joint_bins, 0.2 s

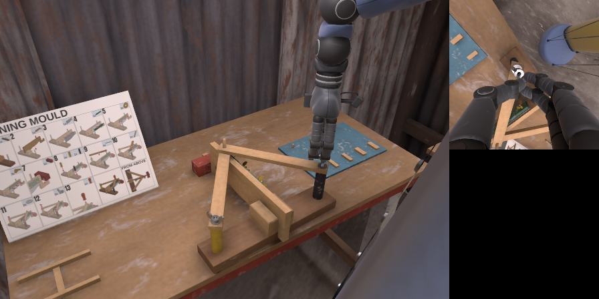R joints 106 65 -122 121 -70 8 7, 565 -382 1008, -12 15 -98, -72 67 19, 0, tips 0 -8 175, 15 8 177, -15 4 176. Torso joints 835. Base. Camera 58 247 1593, 67 -45 -59, -58 -82 -3

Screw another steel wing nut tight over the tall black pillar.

126 127 128 127 129 127 128 0 128 128 128 128 128 128 128 128 128 128 128 128 128
